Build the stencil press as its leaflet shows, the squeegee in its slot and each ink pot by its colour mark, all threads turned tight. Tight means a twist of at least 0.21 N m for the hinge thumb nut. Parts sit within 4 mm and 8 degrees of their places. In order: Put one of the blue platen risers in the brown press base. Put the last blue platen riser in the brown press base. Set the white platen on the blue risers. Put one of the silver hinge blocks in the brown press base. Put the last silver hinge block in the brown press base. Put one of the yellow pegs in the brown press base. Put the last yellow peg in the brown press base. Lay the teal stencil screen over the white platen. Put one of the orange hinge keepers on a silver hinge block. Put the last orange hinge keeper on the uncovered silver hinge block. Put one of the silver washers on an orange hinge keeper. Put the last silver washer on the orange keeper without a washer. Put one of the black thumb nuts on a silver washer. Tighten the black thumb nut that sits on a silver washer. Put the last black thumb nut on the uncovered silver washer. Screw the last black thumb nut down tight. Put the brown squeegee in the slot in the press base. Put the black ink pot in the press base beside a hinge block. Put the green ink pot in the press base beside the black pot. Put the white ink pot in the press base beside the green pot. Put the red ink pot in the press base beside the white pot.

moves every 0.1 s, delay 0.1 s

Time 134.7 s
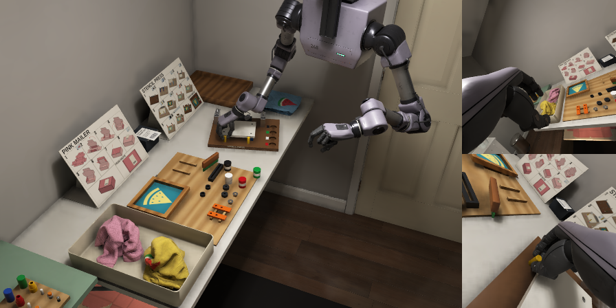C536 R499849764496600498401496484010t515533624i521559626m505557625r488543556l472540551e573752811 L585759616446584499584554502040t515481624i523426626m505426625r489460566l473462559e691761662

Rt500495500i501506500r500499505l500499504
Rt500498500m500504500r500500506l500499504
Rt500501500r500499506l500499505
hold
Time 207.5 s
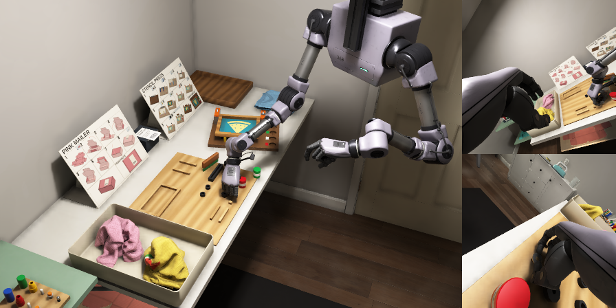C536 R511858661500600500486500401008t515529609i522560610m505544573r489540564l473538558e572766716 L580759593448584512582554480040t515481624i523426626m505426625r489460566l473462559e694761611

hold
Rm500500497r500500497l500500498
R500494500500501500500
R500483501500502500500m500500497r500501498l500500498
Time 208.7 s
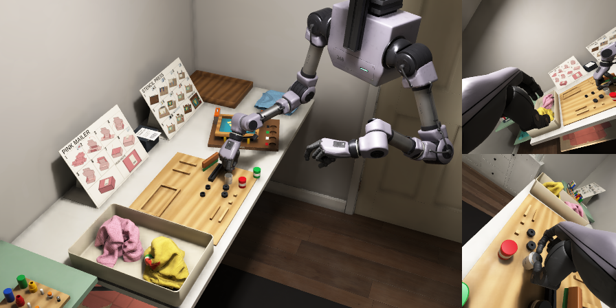C536 R506842691500600500443500418008t515529609i522560610m505545565r488542558l473539552e588771745 L580759593448584513582554480040t515481624i523426626m505426625r489460566l473462559e694760610

R490496571500526501500
R490496570500526501500
R491497571500526500500
R490497571501526500500
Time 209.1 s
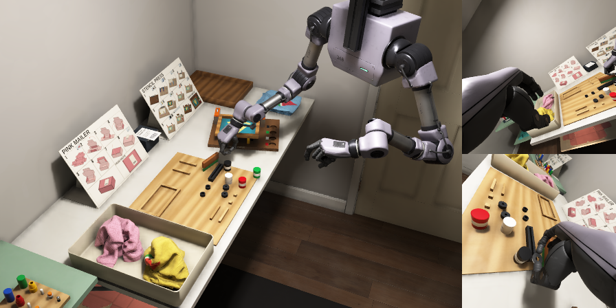C536 R502840720500600499417499444008t515529609i522560610m505545565r488542558l473539552e591765766 L580759593448584513582554480040t515481624i523426626m505426625r489460566l473462559e694760610

R490496570501526500500
R490496570501526500500
R490497571500526501500
R490497571500527501500
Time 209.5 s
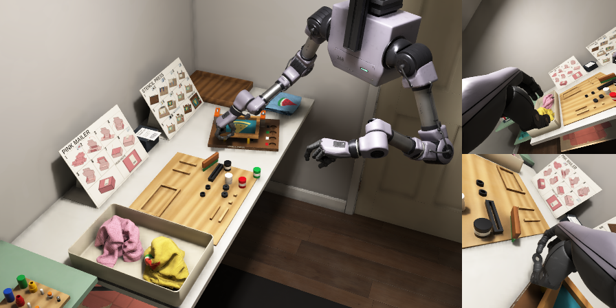C536 R498839749500600500403500477008t515529609i522560610m505545565r488542558l473539552e590756783 L580759593448584513582554480040t515481624i523426626m505426625r489460566l473462559e694760610

R491497570501527500500
R490496571501527500500
R490496572501526500500
R491497571500526500500
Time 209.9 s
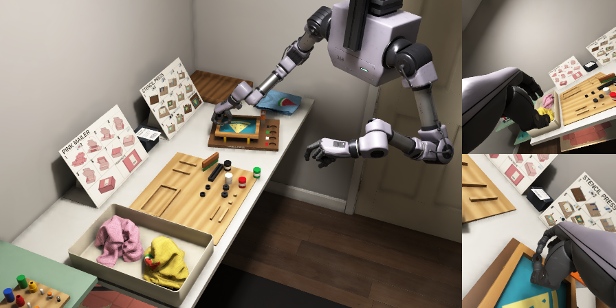C536 R494837778500600500401500515008t515529609i522560610m505545565r488542558l473539552e585747793 L580759593448584513582554480040t515481624i523426626m505426625r489460566l473462559e694760610

R490496568500526500500
R491496564501524500500
R493500551501519500500
R495507536501513500500
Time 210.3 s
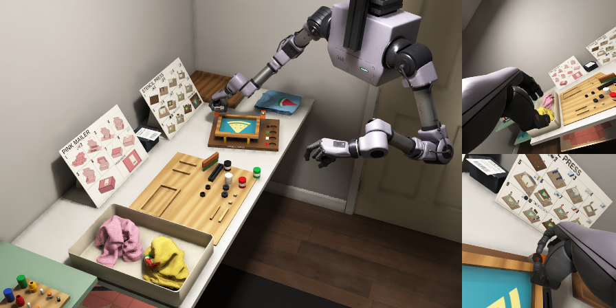C536 R490836803500600499411500545008t515529609i522560610m505545565r488542558l473539552e579741797 L580759593448584513582554480040t515481624i523426626m505426625r489460566l473462559e694760610

R498509520501507500500
hold
hold
hold
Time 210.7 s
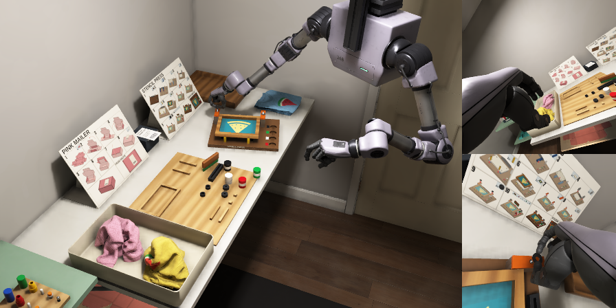C536 R488837816500600500419500558008t515529609i522560610m505545565r488542558l473539552e576743793 L580759593448584512582554480040t515481624i523426626m505426625r489460566l473462559e694761611

R499500499
hold
hold
R500501500498500502500
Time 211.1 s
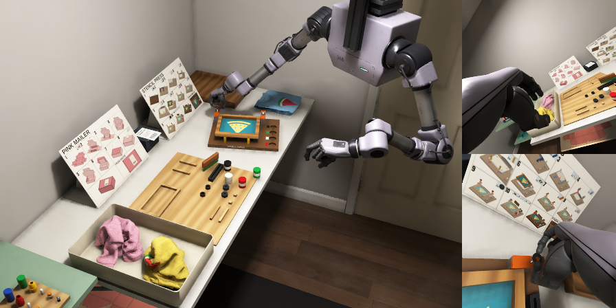C536 R488838816500600501419500558008t515529609i522560610m505545565r488542558l473539552e576744793 L580759593448584512582554480040t515481624i523426626m505426625r489460566l473462559e694761611

R499502500497500503500
R500504501
R499505500499500501500
R500506500
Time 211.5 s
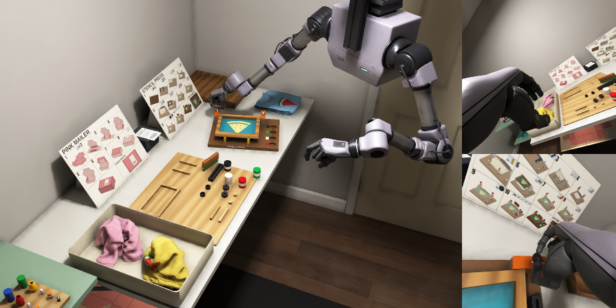C536 R488839816497600498419499558008t515529609i522560610m505545565r488542558l473539552e576744793 L580759593448584512582554480040t515481624i523426626m505426625r489460566l473462559e694761611

R500506500
R500506500
R500506500
R500506500
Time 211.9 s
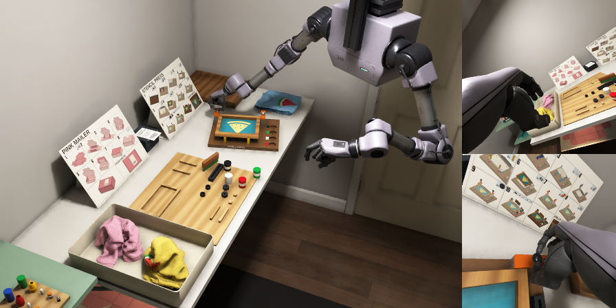C536 R488841816497600497419499558008t515529609i522560610m505545565r488542558l473539552e575746790 L580759593448584512582554480040t515481624i523426626m505426625r489460566l473462559e694761611

R500506500
R500505500
hold
hold
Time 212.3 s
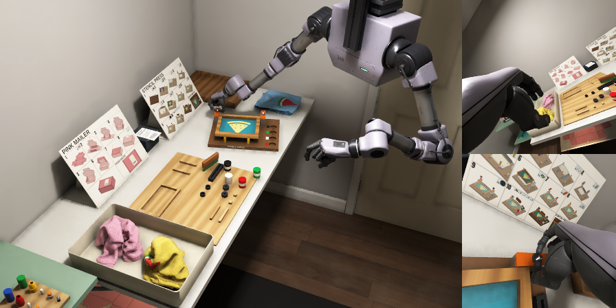C536 R488843816497600497419499558009t515529609i522560610m505545565r488542558l473539552e574748788 L580759593448584512582554480040t515481624i523426626m505426625r489460566l473462559e694761611

Rm500500499r500501499l500501500
Rt501502499i500498499
Rt500499500i500501500m500500501r500499500l500499500
Rm500500501r500499501l500499500
Rt500499500
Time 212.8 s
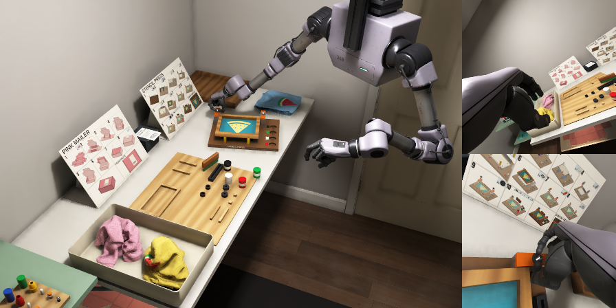C536 R488843816497600498419499558009t515528609i522560610m505545564r488542557l472539552e574748787 L580759593448584512582554480040t515481624i523426626m505426625r489460566l473462559e694761611

Rt500498500i500502500
Rt500497500i500503500
Rt500495500i501506500m500500501r500500501l500500501
Rt500497500i501506500m500499505r500499504l500499504
Rt500499500m500500506r500499505l500499505
Rt500501500m500500506r500499505l500500505
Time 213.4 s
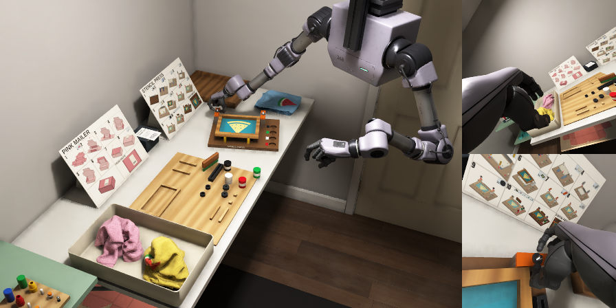C536 R488843816497600498419499558016t515524608i523566610m505544567r488541560l473538554e574748787 L580759593448584512582554480040t515481624i523426626m505426625r489460566l473462559e694761611

Rm500500504r500500504l500500503
Rt500501500
Rl500500501
Rm500500501
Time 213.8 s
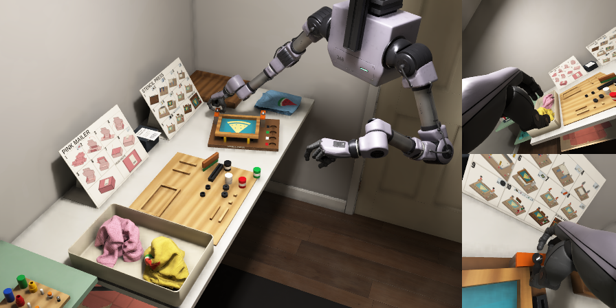C536 R488843816497600498419499558016t515525608i523568610m505544574r489540566l473538559e574748787 L580759593448584512582554480040t515481624i523426626m505426625r489460566l473462559e694761611

hold
R500494500
R500486500
R500481501
R500481500
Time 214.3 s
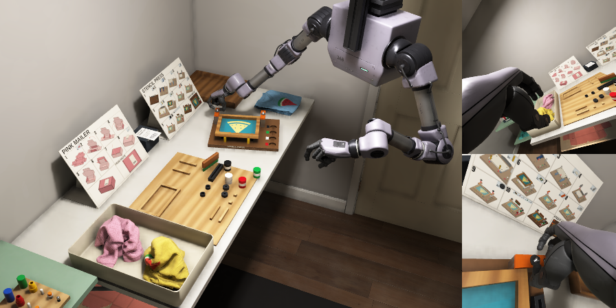C536 R488840816497600498419499558016t515525608i523568610m505544574r489540566l473538559e575746790 L580759593448584513582554480040t515481624i523426626m505426625r489460566l473462559e694760610

R500487500
hold
hold
hold
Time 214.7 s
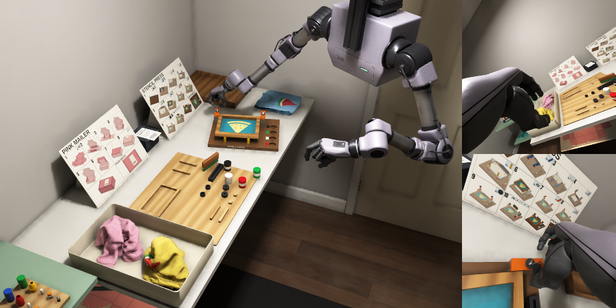C536 R488835816497600498419499558016t515525608i523568610m505544574r489540566l473538559e577741796 L580759593448584512582554480040t515481624i523426626m505426625r489460566l473462559e694760610

hold
Rt500499502i500502503m500500502
Rt500492510i501511512m500502516
Rt499478515i502525515m500519538
Rt500470512i502528510m500543546
Rt500472505i502522503m500553532
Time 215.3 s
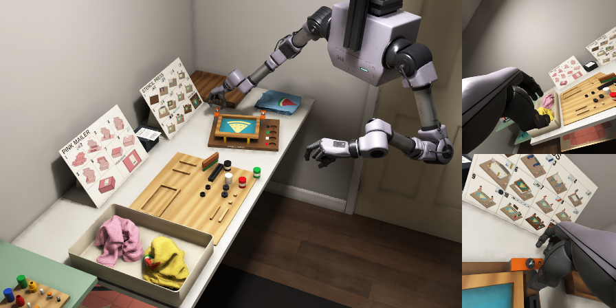C536 R488835816497600498419499558045t515510622i524587625m505552604r489540566l473538559e577741796 L580759593448584512582554480040t515481624i523426626m505426625r489460566l473462559e694761611

Rm500543512
Ri501506499m500524501
hold
Rt500499500
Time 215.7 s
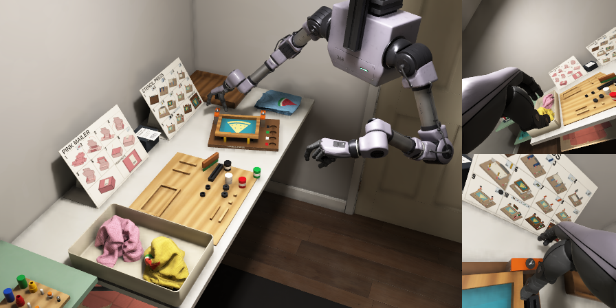C536 R488835816497600498419499558096t515489623i526605625m505604626r489540566l473538559e577741796 L580759593448584512582554480040t515481624i523426626m505426625r489460566l473462559e694761611

R500500499t500504501m500499500
R501500490500498500500t500508501i500496501m500495500
R502500478500496500500t500511501i499493501m500492500
R504500463500493500500t500511500i499490501m500490500
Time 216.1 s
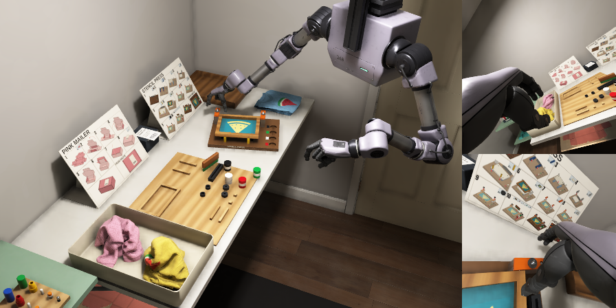C536 R488835813497600498418499557093t515494624i526603625m505603625r489540566l473538559e577741796 L580759593448584512582554480040t515481624i523426626m505426625r489460566l473462559e694761611

R504501450500490500500t500511500i499490500m500490500
R505501439500488499500t500511500i499490500m500490500
R506501434500487499500t500511500i499490500m500489500
R506500431500486500500t500508500i499490500m500489500
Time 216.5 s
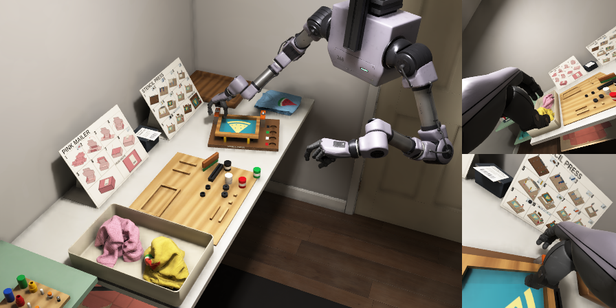C536 R490835792498600498411499545067t515508624i524590626m505590625r489540566l473538559e581743795 L580759593448584512582554480040t515481624i523426626m505426625r489460566l473462559e694761611

R506501432500487500500t500506500i499490500m500489500
R505501431500487499500i499490500m500494500
R505501432500487499500t500503500i500495500m500495500
R505501433500486500500t500503500i500496500m500496500
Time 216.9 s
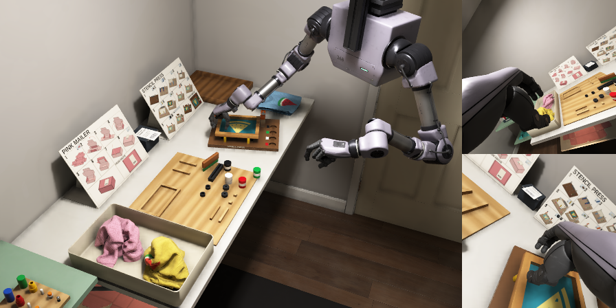C536 R493836764499600498404499527047t515515624i523577626m505578625r489540566l473538559e586753786 L580759593448584512582554480040t515481624i523426626m505426625r489460566l473462559e694761611

R506501432500486500500t500503500
R506501431500487500500i500497500
R506500432500487499500t500499500i500499500
R506500433500487499500t500501500i500501500
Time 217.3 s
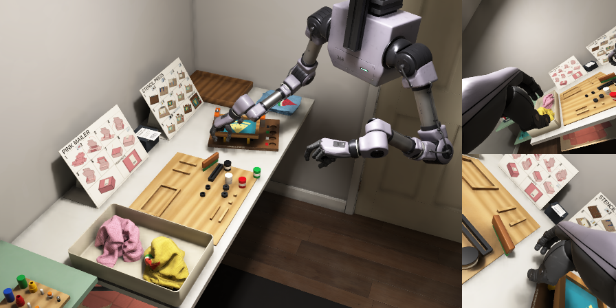C536 R495836736499600499400499508041t515518624i523574626m505575625r489540566l473538559e591764770 L580759593448584512582554480040t515481624i523426626m505426625r489460566l473462559e694761611

R505501433500487500500i500501500
R506501432500487500500
R506501432500487500500
R505500433500486500500
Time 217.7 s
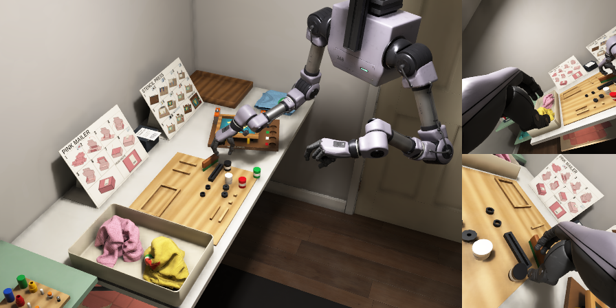C536 R498836708500600500401500489041t515519624i523575626m505575625r489540566l473538559e594771749 L580759593448584512582554480040t515481624i523426626m505426625r489460566l473462559e694761611

R506501432500486500500
R505502438500488500500
R505505443500489500500
R504513460500491500500
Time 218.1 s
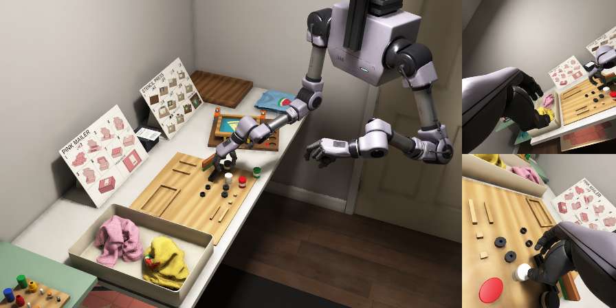C536 R500837684500600500404500473041t515519624i523575626m505575625r489540566l473538559e594772728 L580759593448584512582554480040t515481624i523426626m505426625r489460566l473462559e694761611

R502520479500494500500
R501518494500497499500
R500508500
R500502501499499500500
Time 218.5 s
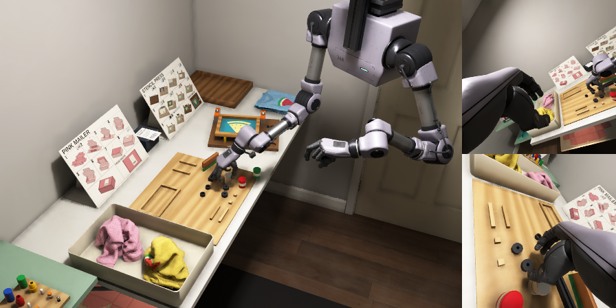C536 R501843672500600501407501464041t515519624i523575626m505575625r489540566l473538559e591771719 L580759593448584512582554480040t515481624i523426626m505426625r489460566l473462559e694761611

hold
R500500500
hold
hold
R499506500
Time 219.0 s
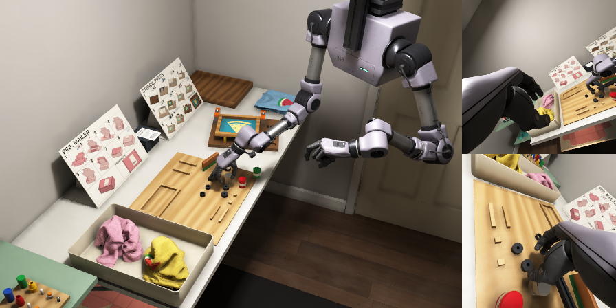C536 R501844672500600500407500463041t515519624i523575626m505575625r489540566l473538559e591771719 L580759593448584512582554480040t515481624i523426626m505426625r489460566l473462559e694761611

R499513500500501500500
R499517500
R500518500
R500517500
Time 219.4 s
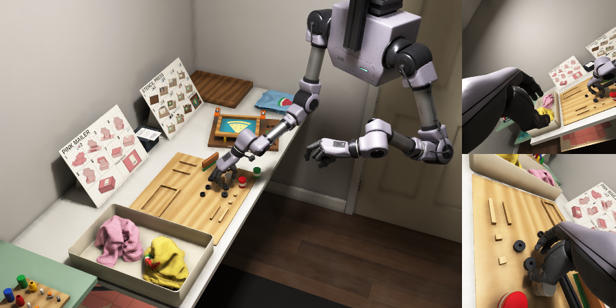C536 R501848672500600500407500464041t515519624i523575626m505575625r489540566l473538559e589771718 L580759593448584512582554480040t515481624i523426626m505426625r489460566l473462559e694761611

R500515500
R500512500
R501509500
R500504500
